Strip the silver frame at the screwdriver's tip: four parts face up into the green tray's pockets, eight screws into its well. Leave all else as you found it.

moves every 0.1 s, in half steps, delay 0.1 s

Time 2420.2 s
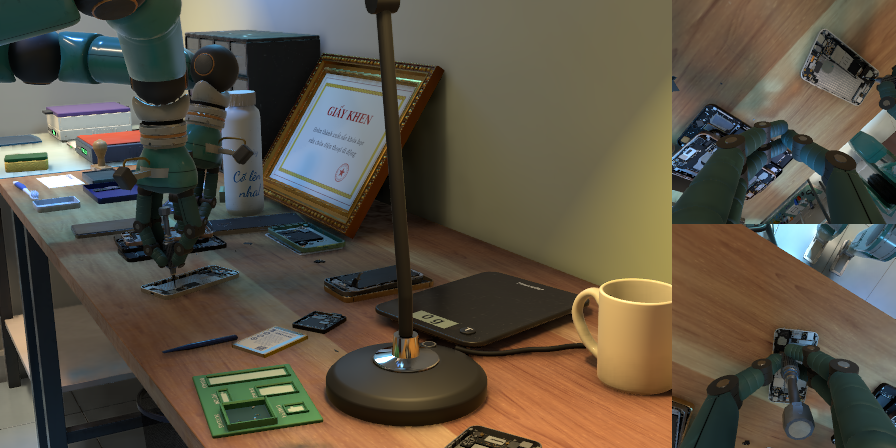C514 R442585545500600500415500553003t500491645i512509646m488513645e445494477 L442583586480595477467471410000t500506645i512496646m488497646e382523619

Rt500520489
hold
hold
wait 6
R500504500500470500500
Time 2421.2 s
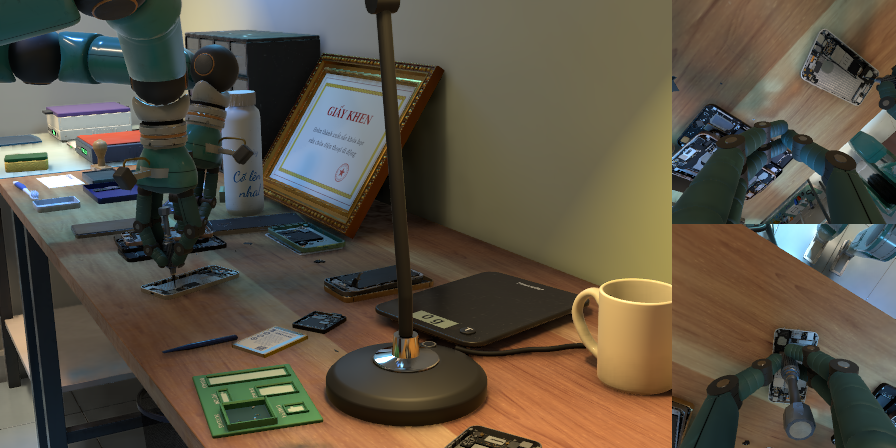C514 R442585545500600500415500553003t500491645i512509646m488513645e445494477 L442583586480595477467471410000t500506645i512496646m488497646e382523619

R502504502500438500500
R504504501498414500500e502508502
R504504501498402500500
R502504502500396500500e502508500
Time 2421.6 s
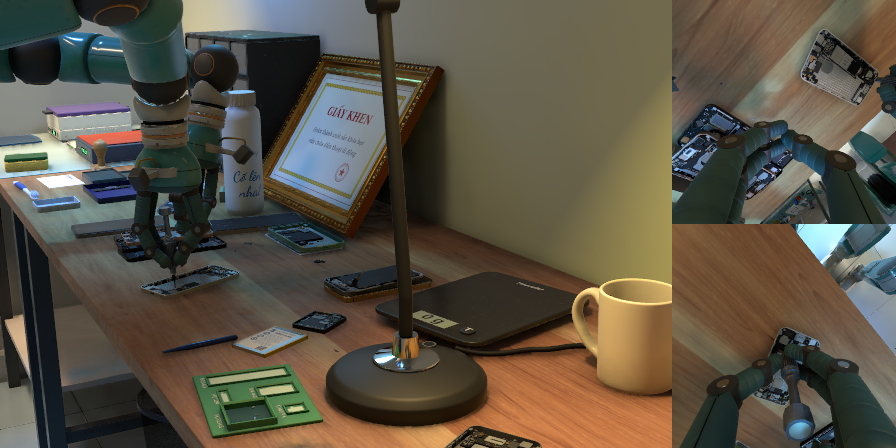C514 R443585545500600500400500509003t500491645i512509646m488513645e445496477 L442583586480595477467471410000t500506645i512496646m488497646e382523619

R502504502500394500500
R502504502500394500500
R501504504498394500500e502512502
R501504504498394500500
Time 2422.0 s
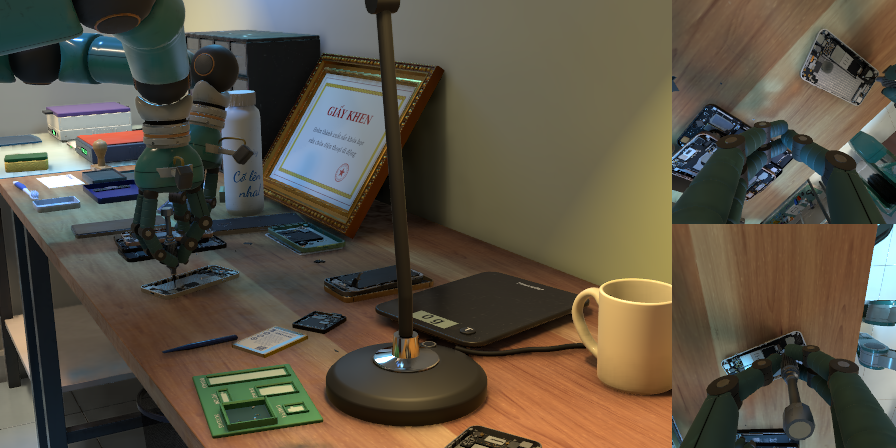C514 R443585546499600500422500437003t500491645i512509646m488513645e446498477 L442583586480595477467471410000t500506645i512496646m488497646e382523619

R499504504500400500500e501506504
R498504500500436500500
hold
R500504500
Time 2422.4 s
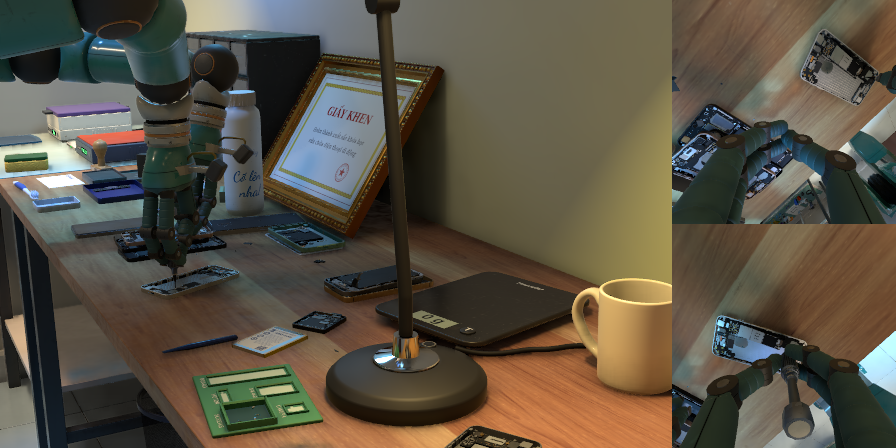C514 R443585546500600500467500406003t500491645i512509646m488513645e446499477 L443583586480595477467471410000t500506645i512496646m488497646e382522619

hold
hold
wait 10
R500502500
R500500500
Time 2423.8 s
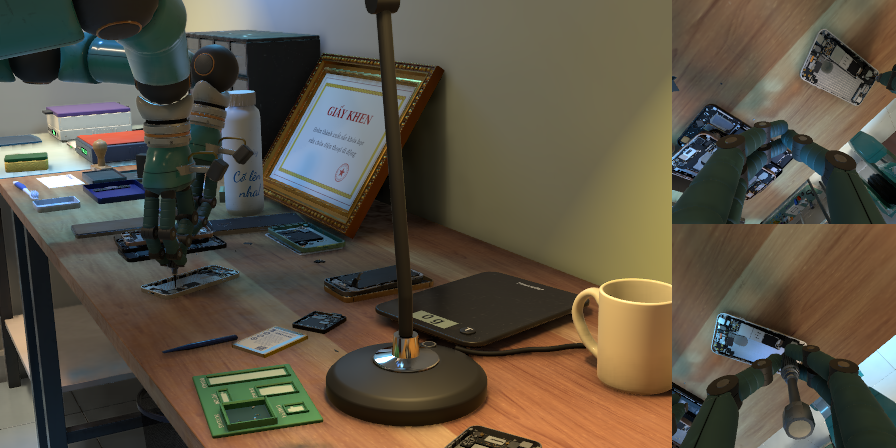C514 R443585546500600500469500405003t500491645i512509646m488513645e446499477 L442583586480595477467471410000t500506645i512496646m488497646e382523619

R500498500
R500496500t500518491i500492497m500479490
R498492500t500514493i500495498m500482492
R498488500
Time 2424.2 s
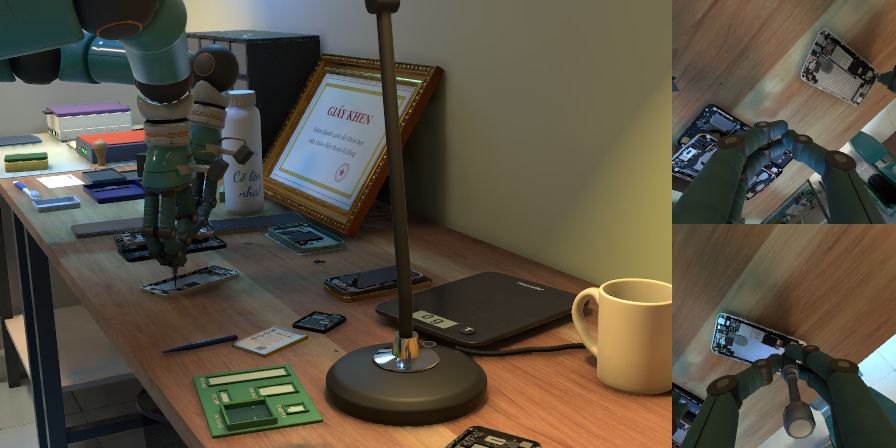C514 R443585546500600499469499405003t500491645i512509646m488513645e446499477 L443583586480595477467471410000t500506645i512496646m488497646e382523619

R500488500500506500500
R502492498500542500500
R502498498500580500500e498488500
R500500498502598500500
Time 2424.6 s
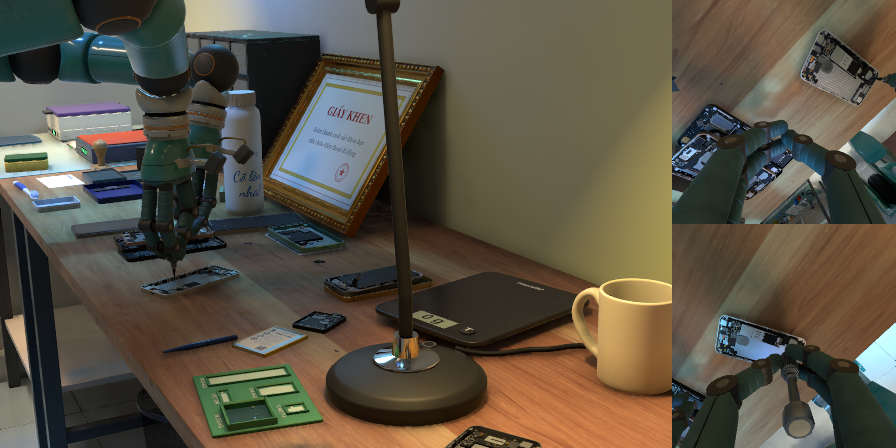C514 R443583546500600499457499410004t500490645i512509646m488513645e446498477 L443583586480595477467471410000t500506645i512496646m488497646e382523619

R500498498502602500500t500516492i500493497m500481491
R499498496500602500500t500519490i500491496m500479490e500490500
R499500496500602500500t500521489i500490495m500477489
R498500498500602500500e495486505
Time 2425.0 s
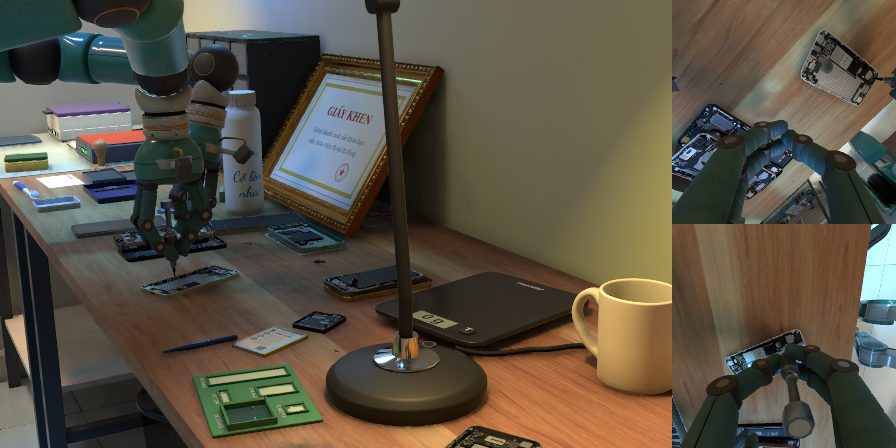C514 R443583545500600500407500462003t500491645i512509646m488513645e445496476 L443583586480595477467471410000t500506645i512496646m488497646e382523619

R498502498500604500500i500490496
R498500498500602500500
R498500498500602500500e496488503
R496498501502604500500
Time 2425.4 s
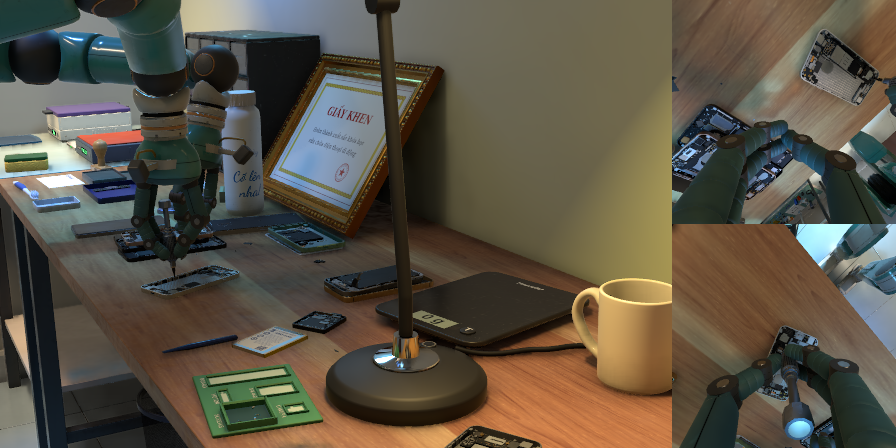C514 R442583545500600499407500536003t500491645i512509646m488513645e445494477 L442583586480595477467471410000t500506645i512496646m488497646e382523619

R496498501502604500500e495484505
R496500501500602502500
R496500503500602502500e495486507
R498502502500602500500
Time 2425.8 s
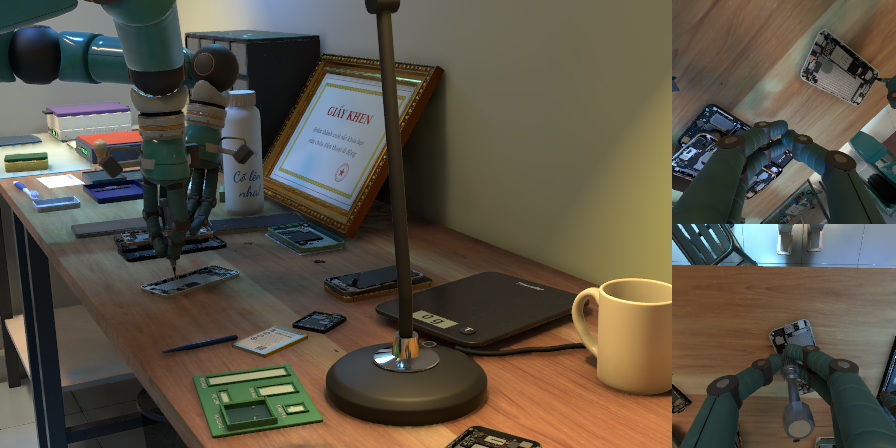C514 R442583545499600500466500594003t500491645i512509646m488513645e443490479 L443583586480595477467471410000t500506645i512496646m488497646e382523619

R498500502500596500500e493484509
R498498502500560500500
R500498500500522500500
Rt500518491i500492497m500479491
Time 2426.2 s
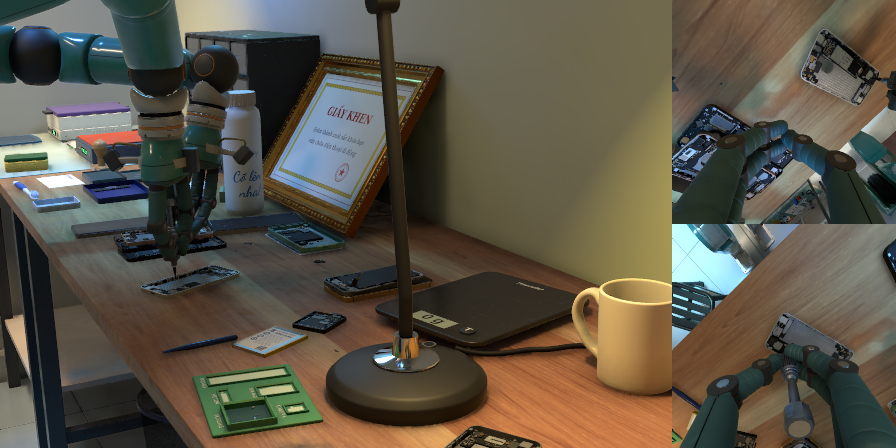C514 R441583546500600499520501598003t500491645i512509646m488513645e442488480 L442583586480595477467471410000t500506645i512496646m488497646e382523619

Rt500514493i500495498m500482492
R500500500500500500500
hold
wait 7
R498500502500544500500
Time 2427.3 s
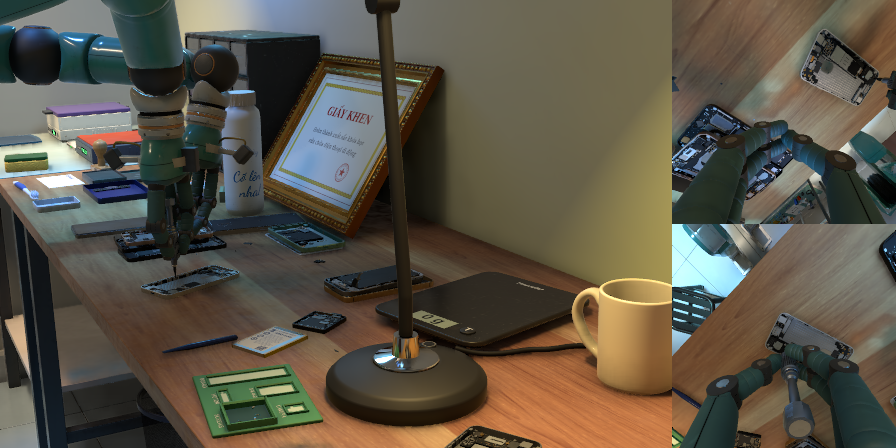C514 R441583546500600499520501598004t500490645i512509646m488513646e442488480 L443583586480595477467471410000t500506645i512496646m488497646e382523619

R498500502502588500500
R501500504502606500500t500515493i500494498e492482513
R501500504500608500500t500518491i500492496m500480490
R501498504500608500500t500520490i500490496m500478490
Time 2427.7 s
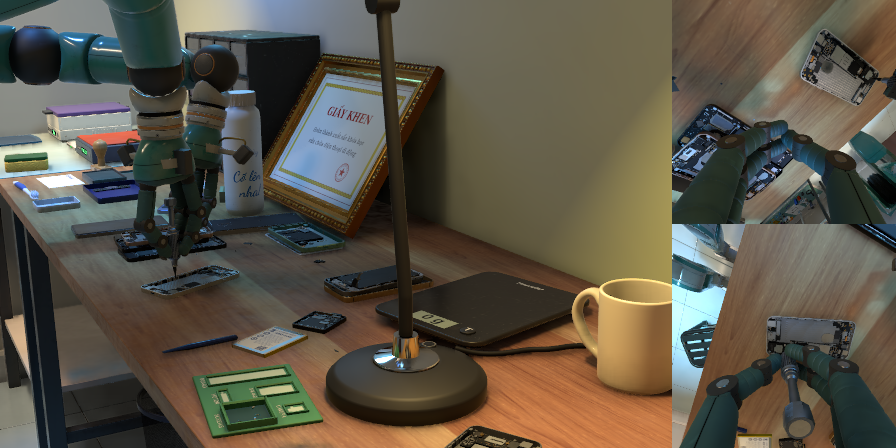C514 R441583546500600500565500576004t500490645i512509646m488513646e442486481 L443583586480595477467471410000t500506645i512496646m488497646e382523619

R502502502500606500500t500521489m500477489e490484516
R503500504502606500500i500490496
R503498504502608500500
R502498502502608500500e488480514
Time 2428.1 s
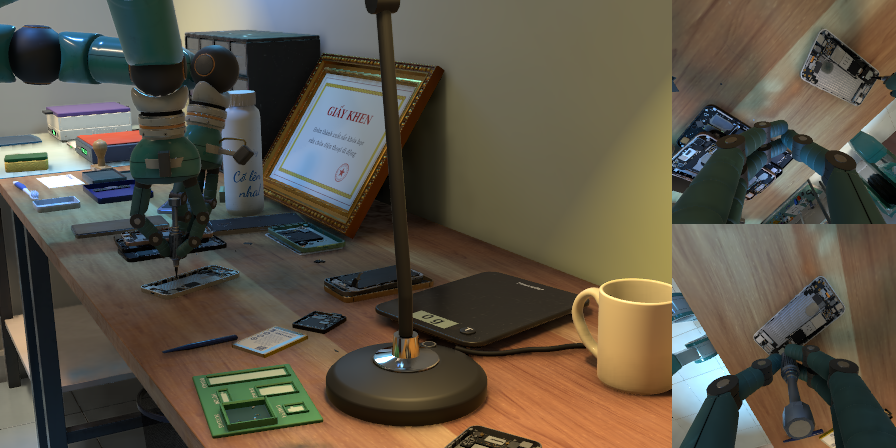C514 R441583547500600500600500497003t500491645i512509646m488513645e439482485 L443583586480595477467471410000t500506645i512496646m488497646e382523619

R504498501502608500500
R502500502502606500500e485478519
R502502500500600502500
R502504500500564500500
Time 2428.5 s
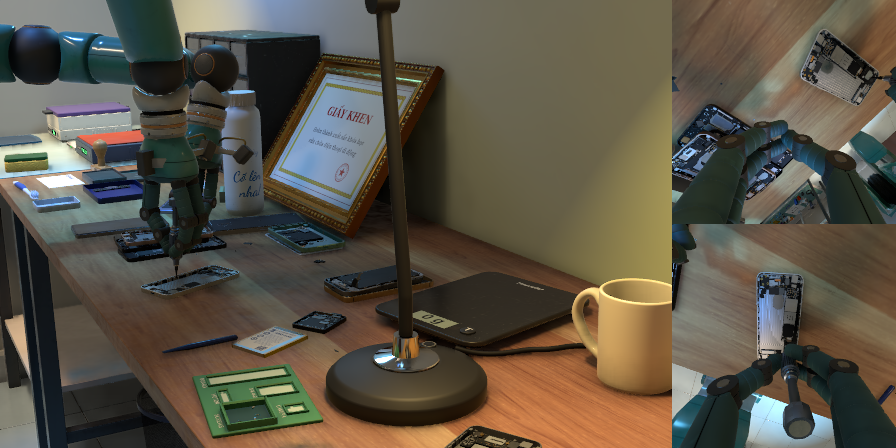C514 R442583547500600500569500427003t500491645i512509646m488513645e436477489 L443583586480595477467471410000t500506645i512496646m488497646e382523619

R500508498500524500500
R498510498t500518490i500492496m500479490
R500510498t500514493i500495498m500482492
R500506500
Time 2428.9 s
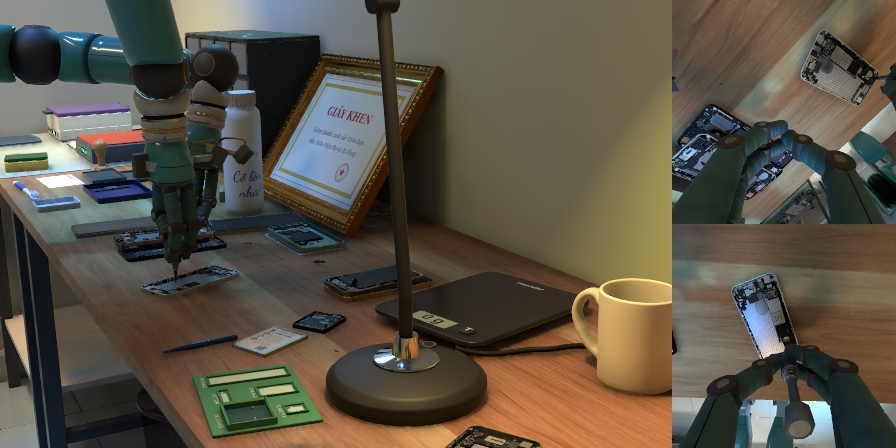C514 R442584547500600500553500415003t500491645i512509646m488513645e436478489 L443583586480595477467471410000t500506645i512496646m488497646e382523619

R500504500
R500504500
R500504500
hold
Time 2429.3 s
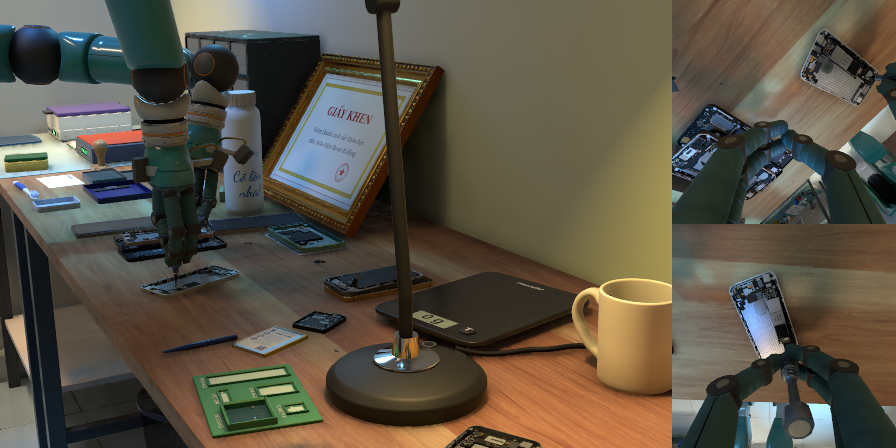C514 R442585547500600500553500415004t500490645i512509646m488513645e437478490 L443583586480595477467471410000t500506645i512496646m488497646e382523619

hold
Rt500516492i500493497m500481491
Rt500518491i500492497m500479491
Rt500520489i500490495m500478489
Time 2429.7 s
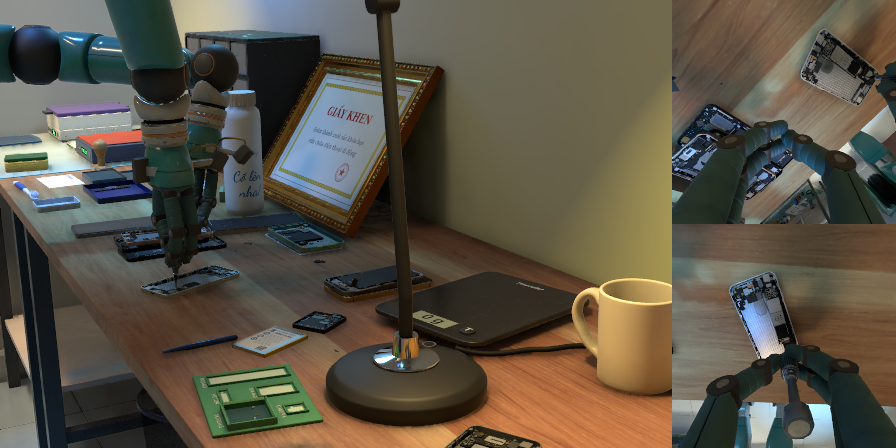C514 R442586547500600500553500415004t500490645i512509646m488513645e437478490 L443583586480595477467471410000t500506645i512496646m488497646e382523619

hold
hold
Rt500515493i500495498m500482492
Rt500516492i500494498m500481491
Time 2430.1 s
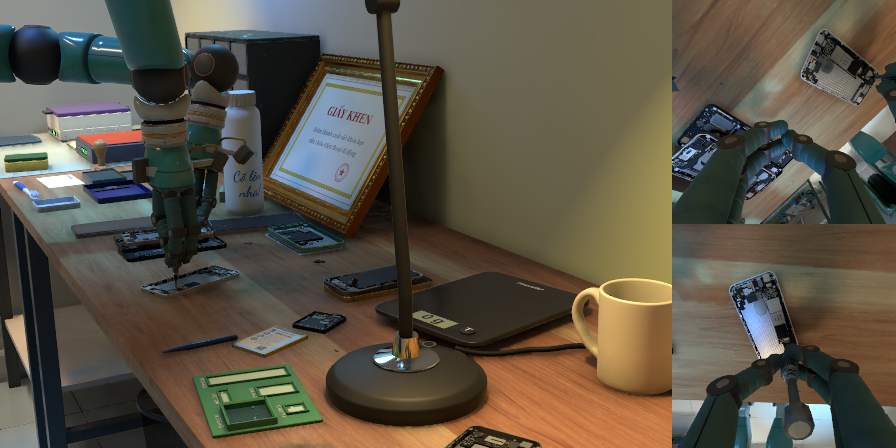C514 R442586547500600500553500415003t500491645i512509646m488513645e437478490 L442583586480595477467471410000t500506645i512496646m488497646e382523619

Rt500518491i500492497m500479490
Rt500520489i500490496m500478489
hold
R500498500
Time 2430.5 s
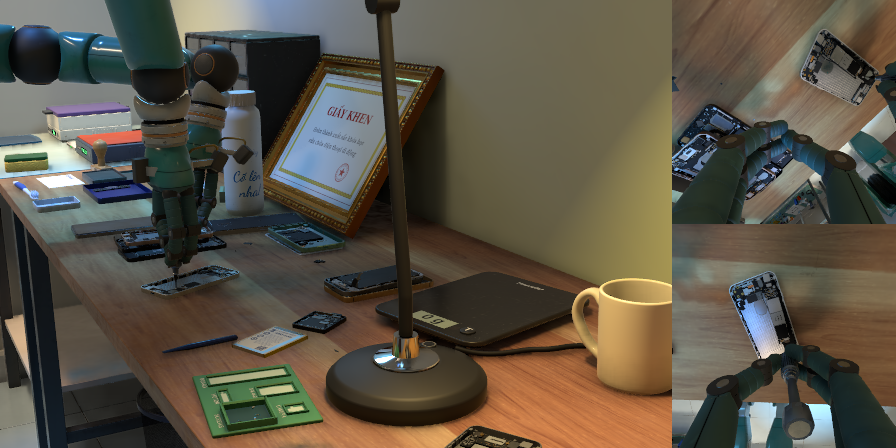C514 R442586547500600500553500415003t500491645i512509646m488513645e437478490 L442583586480595477467471410000t500506645i512496646m488497646e382523619

R500494500
Rt500516492i500493497m500481491
Rt500514493i500495498m500482492
hold
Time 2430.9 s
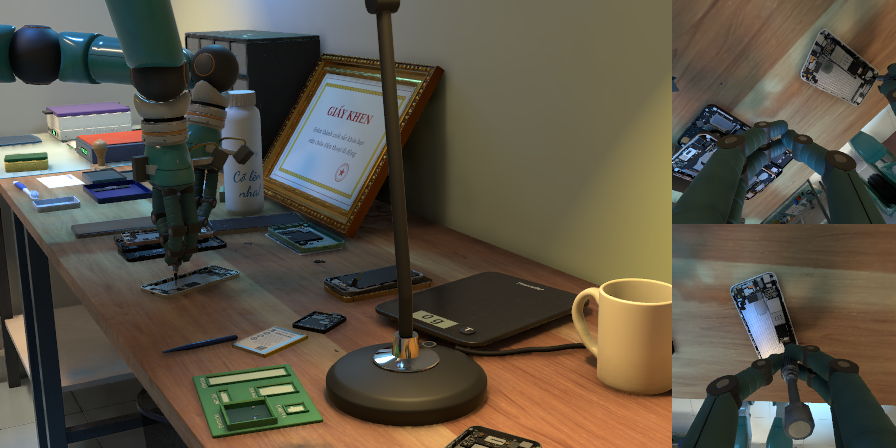C514 R442585547500600500553500415003t500491645i512509646m488513645e436478490 L443583586480595477467471410000t500506645i512496646m488497646e382523619

R500502500
R500504500
R500504500
R500504500
hold
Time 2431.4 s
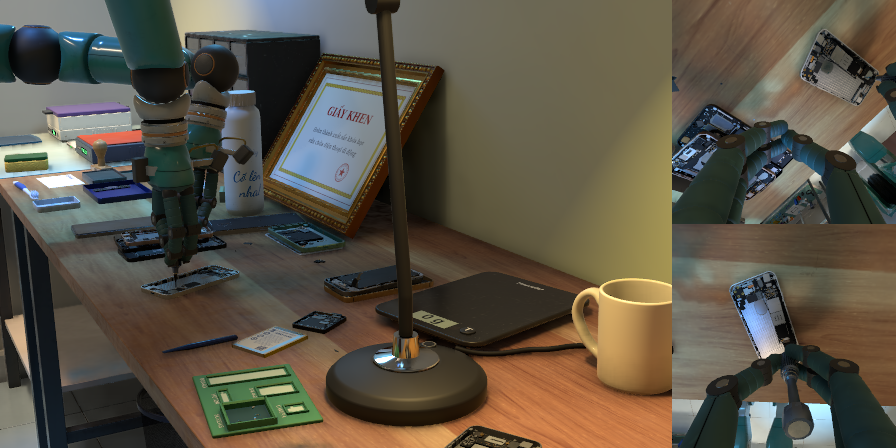C514 R442585547500600500553500415004t500490645i512509646m488513645e437478490 L443583586480595477467471410000t500506645i512496646m488497646e382523619

hold
Rt500517492i500493497m500481491
Rt500514493i500495498m500483492
Rt500517492i500493497m500481491
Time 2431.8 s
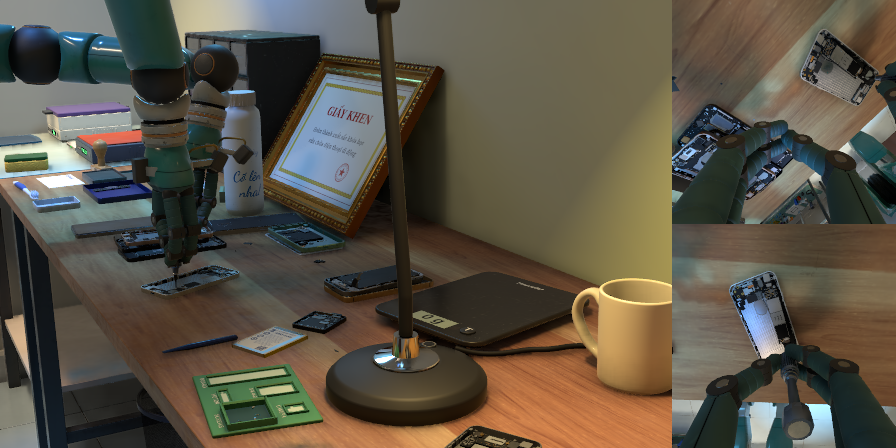C514 R442586547500600500553500415004t500490645i512509646m488513645e437478490 L443583586480595477467471410000t500506645i512496646m488497646e382523619

Rt500519490i500492496m500479490
Rt500521489i500490496m500478489
R500502500
hold
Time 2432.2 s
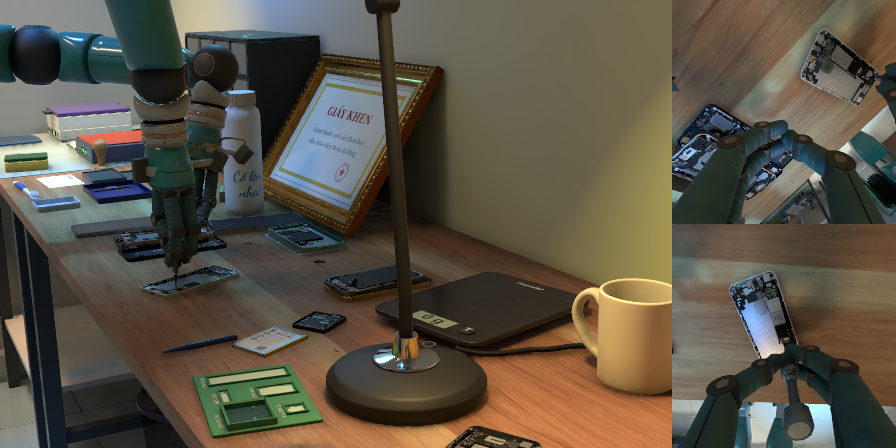C514 R442586547500600500553500415003t500490645i512509646m488513645e437478490 L442583586480595477467471410000t500506645i512496646m488497646e382523619

hold
hold
R500498500
R500494500
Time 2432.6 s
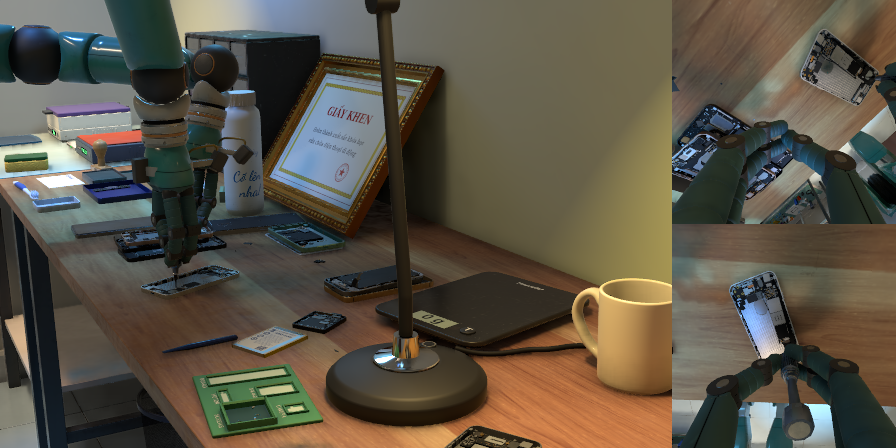C514 R442586547500600500553500415003t500491645i512509646m488513645e437478490 L442583586480595477467471410000t500506645i512496646m488497646e382523619

Rt500518491i500492497m500479491
Rt500514493i500496498m500482492
R498502500
Ri500495498
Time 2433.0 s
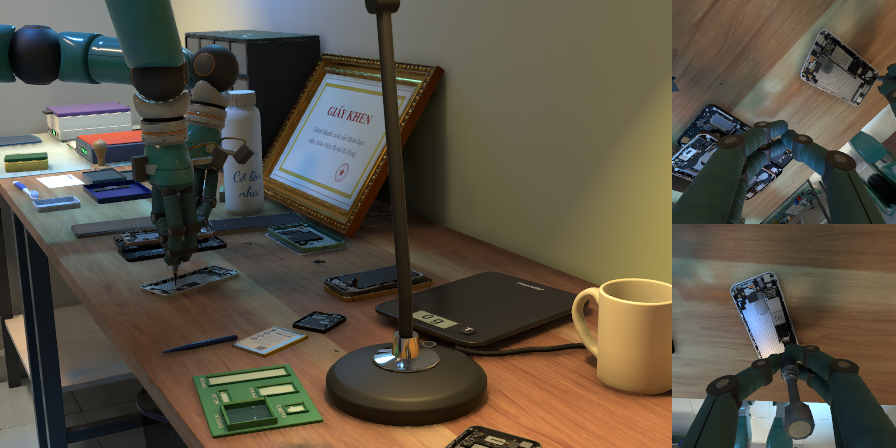C514 R442585547500600500553500415004t500490645i512509646m488513646e437478490 L443583586480595477467471410000t500506645i512496646m488497646e382523619

R500504500
R500504500
R500504500
R500504500
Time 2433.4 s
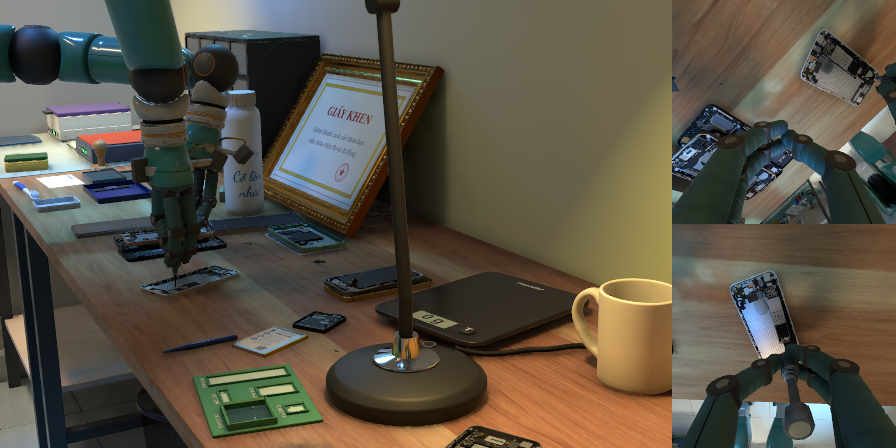C514 R442586547500600500553500415004t500490645i512509646m488513645e437478490 L443583586480595477467471410000t500506645i512496646m488497646e382523619

hold
Rt500516492i500493497m500481491
Rt500519491i500491497m500479490
Rt500521489i500490496m500477489
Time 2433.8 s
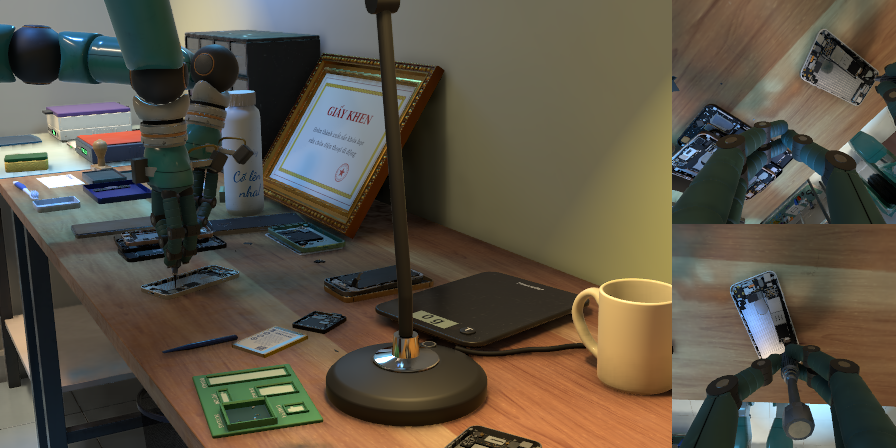C514 R442586547500600500553500415004t500490645i512509646m488513645e437479490 L442583586480595477467471410000t500506645i512496646m488497646e382523619

hold
hold
hold
hold
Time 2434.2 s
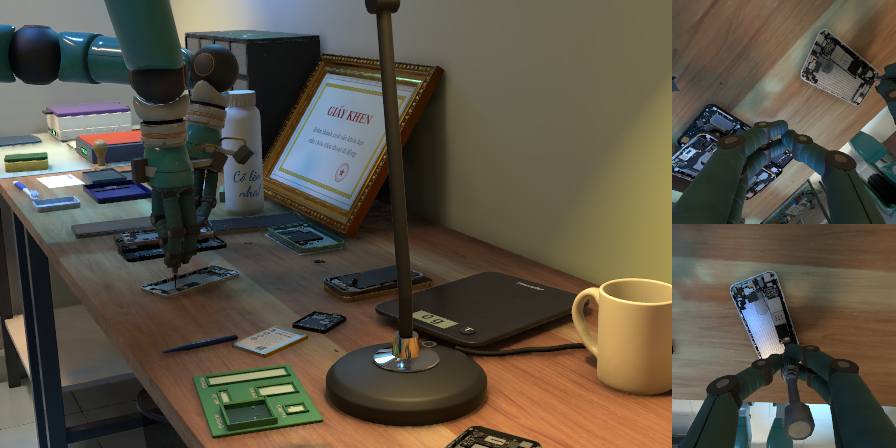C514 R442586547500600500553500415003t500491645i512509646m488513645e437479490 L442583586480595477467471410000t500506645i512496646m488497646e382523619

hold
hold
hold
hold
hold
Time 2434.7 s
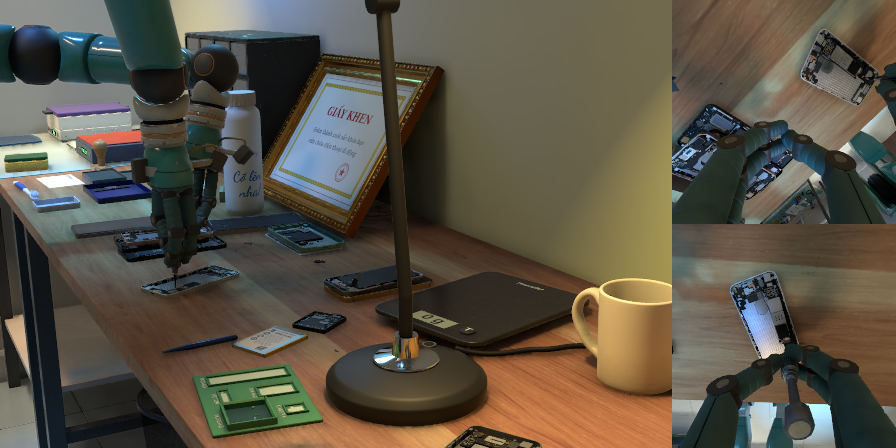C514 R442586547500600500553500415003t500491645i512509646m488513645e437479490 L442583586480595477467471410000t500506645i512496646m488497646e382523619

hold
R500498498
R500494498e496494503
Rt500518491i500492497m500479490e496494503
